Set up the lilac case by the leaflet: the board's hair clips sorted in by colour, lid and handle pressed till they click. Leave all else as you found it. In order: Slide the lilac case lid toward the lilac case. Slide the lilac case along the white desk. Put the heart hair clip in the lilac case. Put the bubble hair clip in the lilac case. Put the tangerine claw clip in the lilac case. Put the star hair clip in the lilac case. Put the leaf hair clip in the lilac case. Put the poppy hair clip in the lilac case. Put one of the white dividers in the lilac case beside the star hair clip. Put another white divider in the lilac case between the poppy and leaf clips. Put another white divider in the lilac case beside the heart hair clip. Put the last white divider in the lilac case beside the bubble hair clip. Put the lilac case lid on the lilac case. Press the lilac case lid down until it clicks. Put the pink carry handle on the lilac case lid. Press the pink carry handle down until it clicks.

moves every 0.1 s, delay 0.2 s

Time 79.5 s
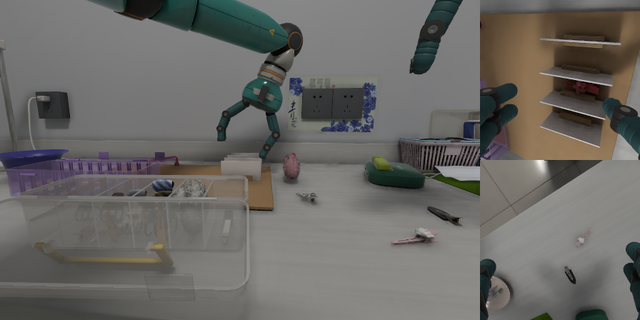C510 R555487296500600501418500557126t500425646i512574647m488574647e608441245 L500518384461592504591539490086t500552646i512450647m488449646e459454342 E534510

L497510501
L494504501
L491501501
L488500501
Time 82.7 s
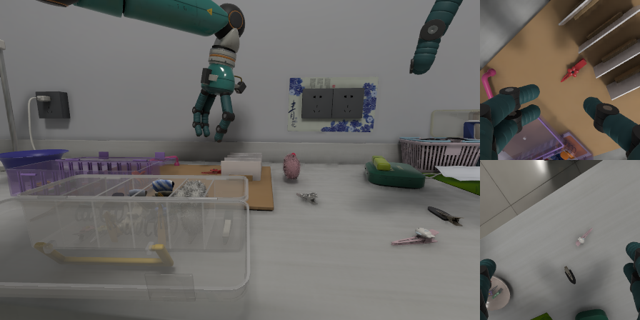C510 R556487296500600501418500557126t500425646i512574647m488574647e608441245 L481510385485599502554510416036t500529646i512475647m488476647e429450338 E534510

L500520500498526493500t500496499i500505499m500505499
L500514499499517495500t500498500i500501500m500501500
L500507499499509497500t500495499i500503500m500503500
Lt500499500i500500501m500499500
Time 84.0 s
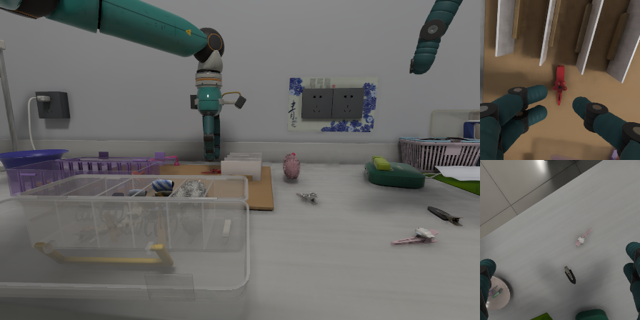C510 R555487296500600501418500557126t500425646i512574647m488574647e608441245 L482525384500600500504500400025t500521645i512479647m488480646e424456338 E534510

L500509500
hold
hold
hold
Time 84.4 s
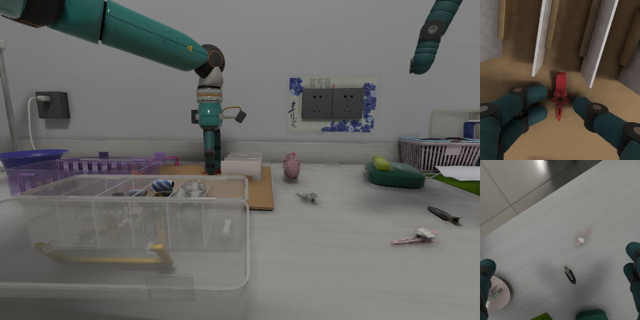C510 R555487295500600501418500557126t500425646i512574647m488574647e608441245 L482530384500600500504500400025t500522645i512480646m488480646e424457338 E534510

Lt500496500i500505500m500504500
hold
Lt500495500
Lt500495500i500505500m500505500
Lt500495500i500505500m500504500
Lt500494500i500505500m500504500
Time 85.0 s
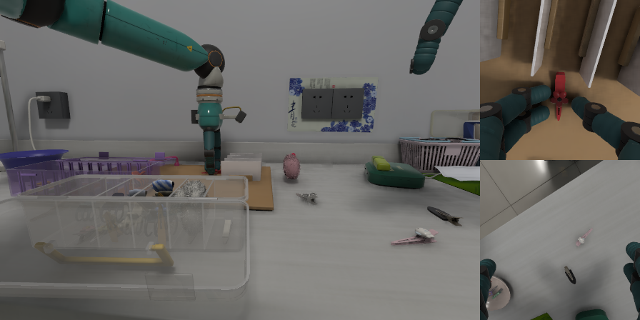C510 R555487295500600501418500557126t500425646i512574647m488574647e608441245 L482530384500600500504499400019t500520646i512484646m488483646e424457338 E534510

Lt500494499i500505500m500505500
Lt500493499i500505500
Lt500498499i500500499m500504500
Li500500499m500505500
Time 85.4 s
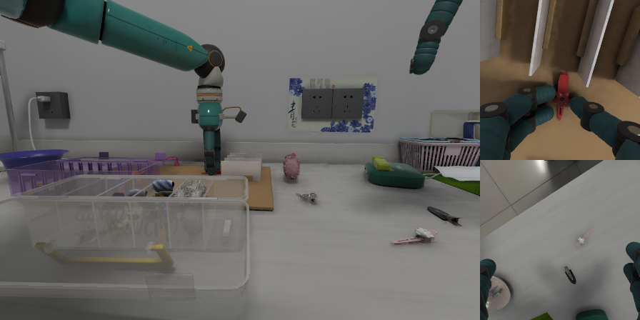C510 R555487296500600501418500557126t500425646i512574647m488574647e608441245 L482530384500600499504499400013t500518647i512488647m488489646e424457338 E534510

Lt500498499m500505500
Lm500505500
Lt500496498i500502499m500500499
Lt500493498i500504499m500501499
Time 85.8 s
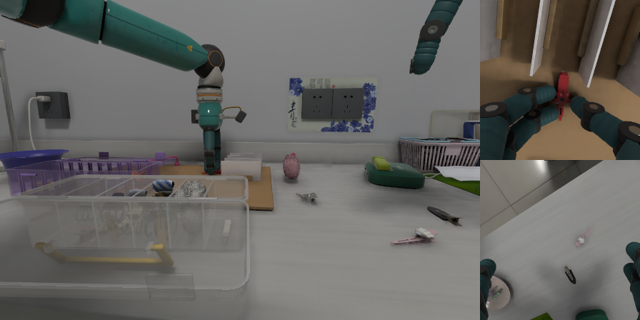C510 R555487296500600501418500557126t500425646i512574647m488574647e608441245 L482530384500600499504499400012t500519646i512488647m488493647e424457338 E534510

L498498501501499500500i500503499
L496491499501497500500
L489480494500492500500t500496499i500504499
L478471487500484499500t500497499i500506498
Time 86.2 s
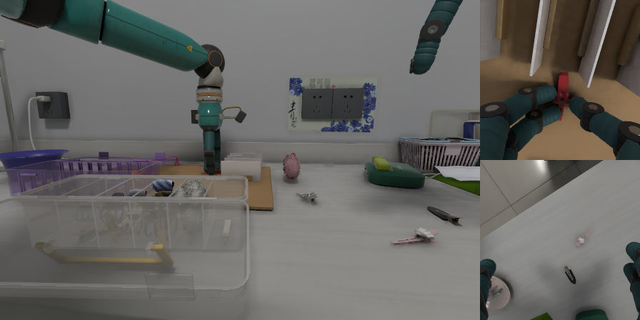C510 R555487296500600501418500557126t500425646i512574647m488574647e608441245 L481529384500600500505500400008t500516645i512487647m488494646e423457338 E534510

L467470481500475498500
L457476476499467498500
L451485472498462497500
L447494470497459497500
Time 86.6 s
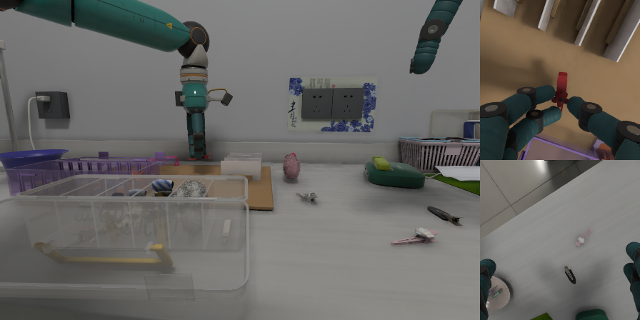C510 R555487295500600501418500557126t500425646i512574647m488574647e608441245 L470518377502600500534500406008t500516645i512487647m488494646e408452328 E534510

L445499469497458497500
L446500469497458497500e459502451
L450500471496461498500
L456501474496466498500
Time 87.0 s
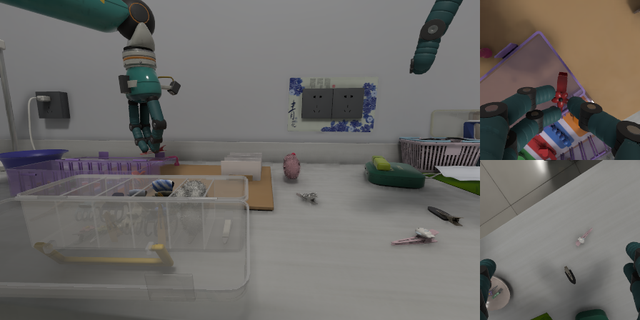C510 R555487296500600501418500557126t500425646i512574647m488574647e608441245 L447515364507600501582495443008t500516645i512487647m488495646e388451308 E534510

L465501480496473499500
L475500487497481499500
L486500493499490499500
L495500497499496500500
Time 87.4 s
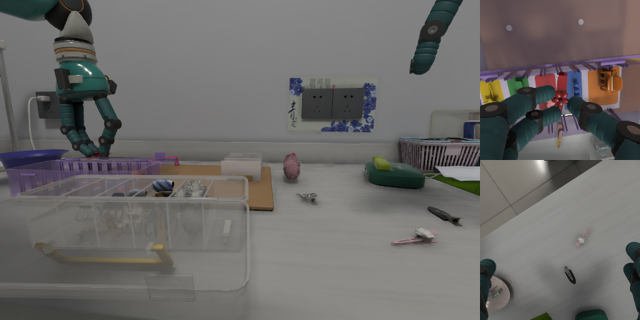C510 R555487295500600501418500557126t500425646i512574647m488574647e608441245 L429515354510600499599490488008t500516645i512487647m488495646e379451292 E534510

hold
hold
hold
L498506500500498500500
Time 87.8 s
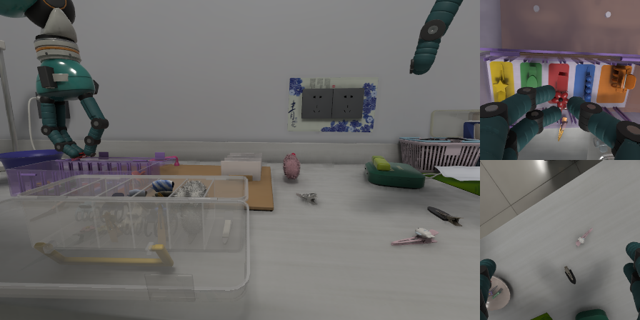C510 R556487296500600501418500557126t500425646i512574647m488574647e608441245 L427515353510599499599490494008t500516645i512487647m488495646e379451291 E534510

L496512500500496500500
L497518500500497500500e499503500
L499522500i500507497
L500520501
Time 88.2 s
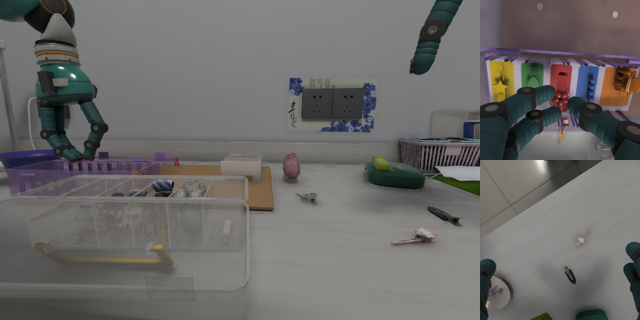C510 R555487296500600501418500557126t500425646i512574647m488574647e608441245 L426520353510599499599490498008t500516645i512487647m488495646e379451291 E534510

L500515500t500498499i500505498
L500508500t500499500i500501500
L500503500500499500500t500501500i500499500m500499500
Lt500502500i500497500m500497500
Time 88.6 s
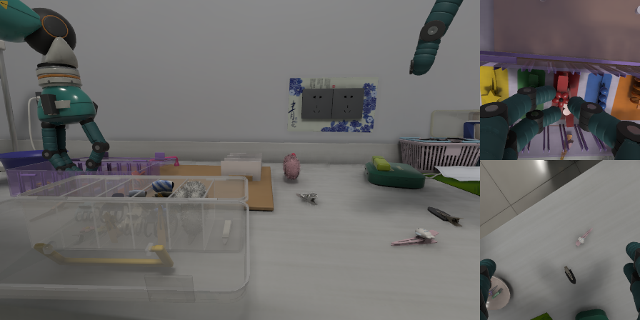C510 R558488296500600501418500557126t500425646i512574647m488574647e610442245 L429528354510599499599490497008t500517645i512488646m488495646e381453294 E534510

L500500500500500500500t500503500i500496500m500496500
hold
Lt500501499m500493500
Lt500498500m500493501
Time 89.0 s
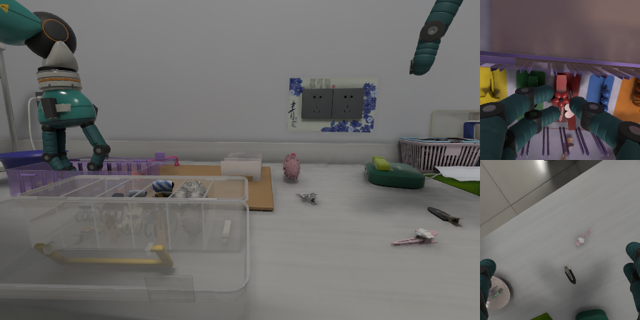C510 R558488296500600501418500557126t500425646i512574647m488574647e610442245 L429528354510599499599490498015t500519646i512484647m488491646e381452294 E534510

Lt500498500m500493501
L500499500t500500501i500499500m500495501
L503492501500498500500t500501500
L508483502500495500500m500498500
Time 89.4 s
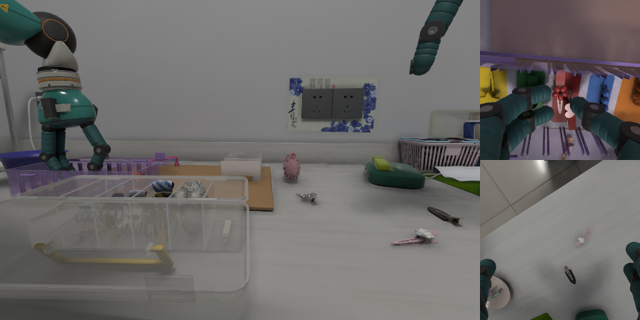C510 R558488296500600501418500557126t500425646i512574647m488574647e610443245 L428528354510599499599490498017t500518646i512483647m488485646e381452294 E534510

L519476504499489501500
L531473506498483501500m500499500
L542481509497477502500e515501531
L550491511497471502500
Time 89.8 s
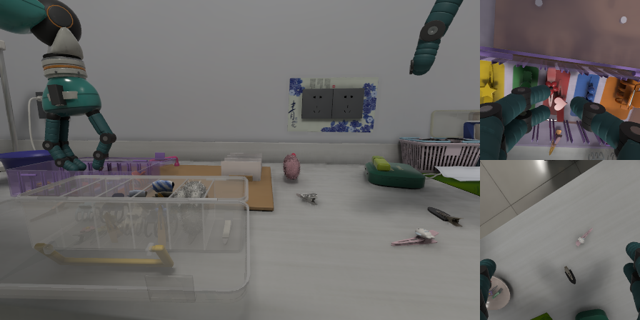C510 R558488296500600501418500557126t500425646i512574647m488574647e610442245 L434520356510600500599491510020t500519646i512482647m488483646e384451298 E534510

L557497513498467502500
L561499514498464502500
L564500514498463502500
L564500514498463502500
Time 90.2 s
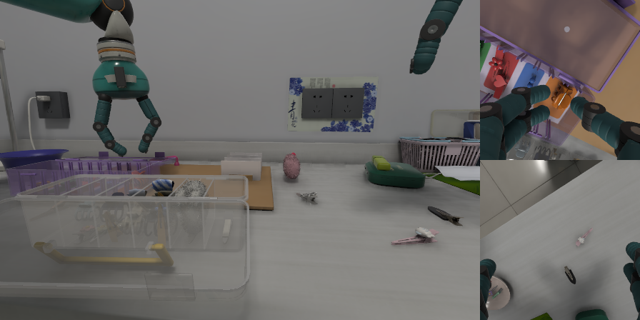C510 R555487296500600501418500557126t500425646i512574647m488574647e608441245 L454515359506600500585495552020t500519646i512482647m488482646e394450316 E534510

L561500514498464502500
L557500512499466502500e550500531
L550501510500470502500
L542502509500475502500
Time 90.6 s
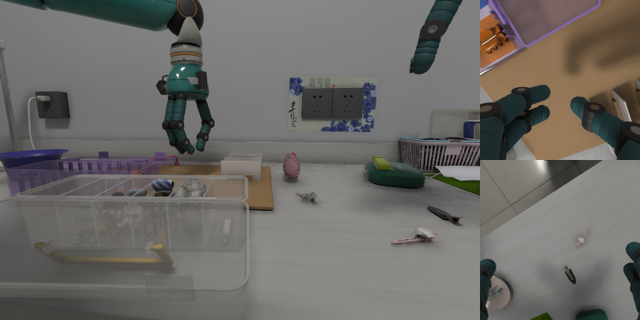C510 R555487296500600501418500557126t500425646i512574647m488574647e608441245 L481515365502600499546500589020t500519646i512482647m488482646e416452333 E534510

L529506507500482501500
L519507505501488500500
L508505502
hold
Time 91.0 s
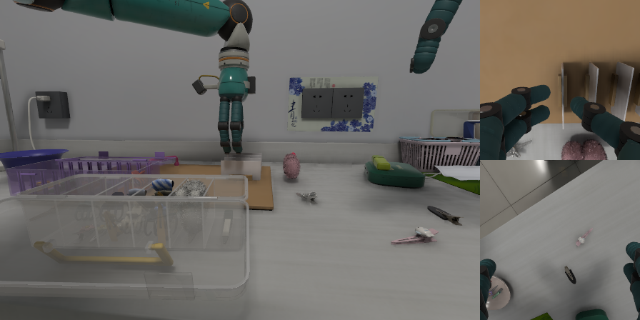C510 R555487296500600501418500557126t500425646i512574647m488574647e608441245 L498516369500600500514500599020t500519646i512482647m488482646e430452339 E534510

L500500500500500500500
L500500500
L500501499
L498507499
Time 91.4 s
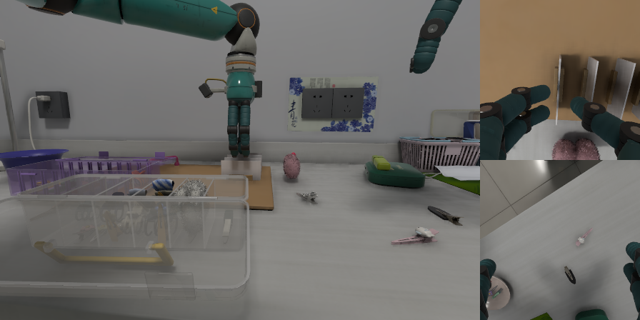C510 R556487296500600501418500557126t500425646i512574647m488574647e608441245 L499517369500600500511500599020t500519646i512482647m488482646e430453339 E534510

L497513498500501500500
L498515499
L500514500t500496500i500505500m500504500
L500509500t500495500i500506500m500505500
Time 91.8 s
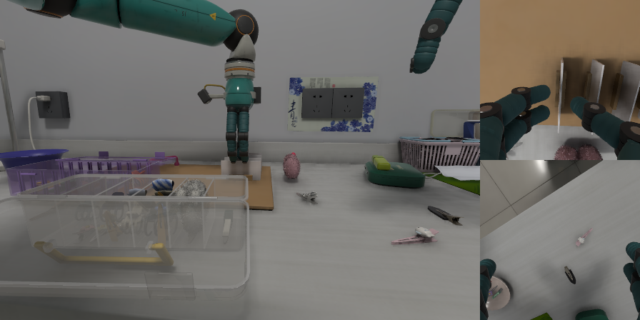C510 R555487296500600501418500557126t500425646i512574647m488574647e608441245 L498522368500600500512500599020t500519646i512482647m488482646e430454339 E534510

Lt500495500
Lt500495500i500506500m500505500
Lt500495500i500506500m500505500
Lt500495500i500506500m500505500
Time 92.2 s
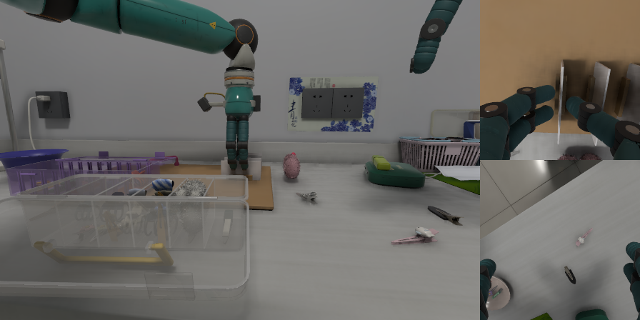C510 R555487296500600501418500557126t500425646i512574647m488574647e608441245 L498524368500600500512500599009t500514645i512488647m488487647e430455339 E534510

Lt500495500i500506499m500505500
Lt500495500m500505500
Lt500499499i500502499m500501499
Lt500496497i500504498m500502498
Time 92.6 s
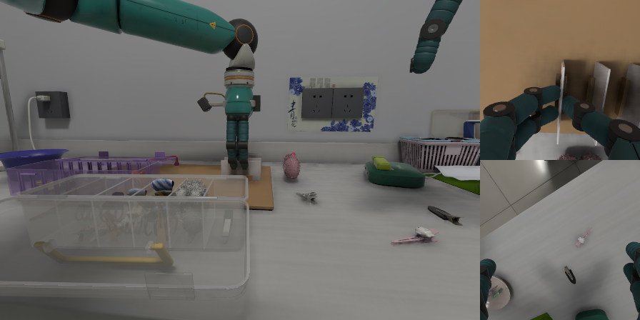C510 R555487296500600501418500557126t500425646i512574647m488574647e608441245 L498524368500600500512500599000t500509646i512493647m488492647e430455339 E534510

Lt500493496i500507497m500504497
hold
L500499500
L499492500
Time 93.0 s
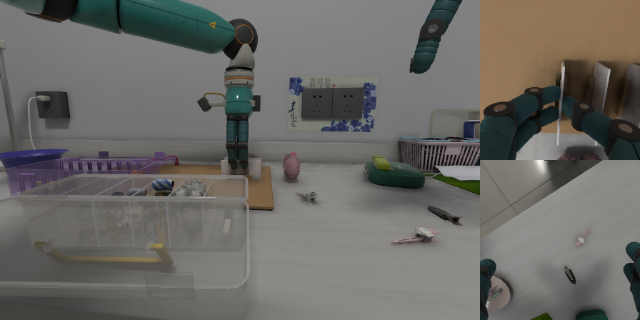C510 R555487296500600501418500557126t500425646i512574647m488574647e608441245 L498524368500600500512500599000t500508645i512494647m488493646e430455339 E534510

L497483499500502500500
L489473497500506500500
L478469495499512500500
L466474493498518501500
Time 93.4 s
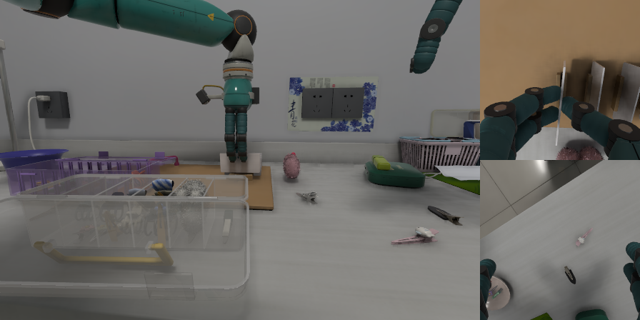C510 R556487296500600501418500557126t500425646i512574647m488574647e608441245 L496517368500600500516500599000t500508645i512494647m488493646e427453338 E534510

L457482492498523501500
L449491490498527501500
L442497488498531501500
L438500487497533501500
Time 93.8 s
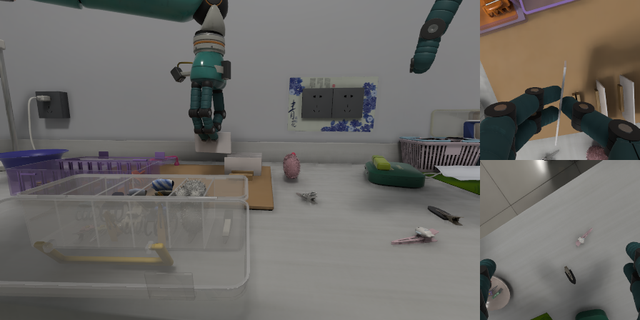C510 R555487296500600501418500557126t500425646i512574647m488574647e608441245 L478509364499600498547503588000t500508645i512494647m488493646e412450331 E534510

L435501487496535501500
L435500487496535500500
L435500487496535500500
L440500488497533500500e470504462
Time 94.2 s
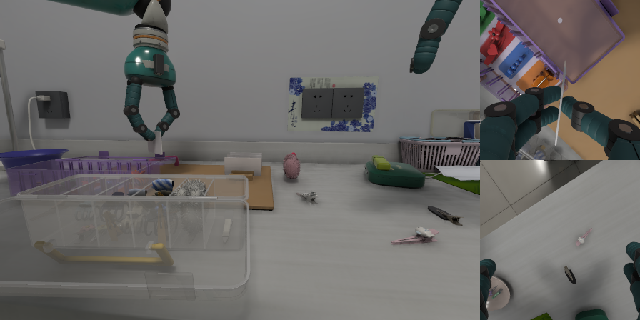C510 R556487296500600501418500557126t500425646i512574647m488574647e608441245 L450509358496600494584506553000t500508645i512494647m488493646e393450315 E534510

L445500489497530499500
L452500490496526499500
L459501491497522500500
L471500494498516500500
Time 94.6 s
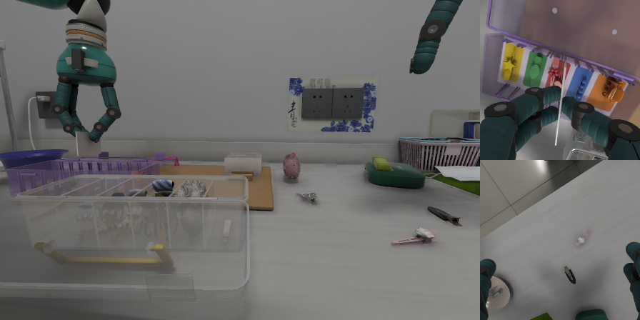C510 R555487296500600501418500557126t500425646i512574647m488574647e608441245 L425509353495599491599506511000t500508645i512494647m488493646e382451299 E534510

L482500497499511500500
L492500499
hold
L500500500
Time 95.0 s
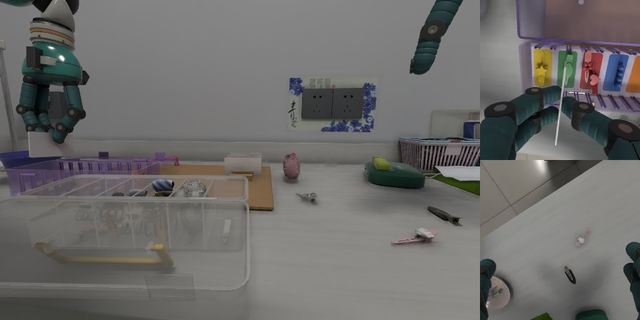C510 R556487296500600501418500557126t500425646i512574647m488574647e608441245 L416509352493599490600506493000t500508645i512494647m488493646e380451294 E534510

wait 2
L497501502500498500500
L494502504500497500500
L494504505501496500500
L494506504501496500500
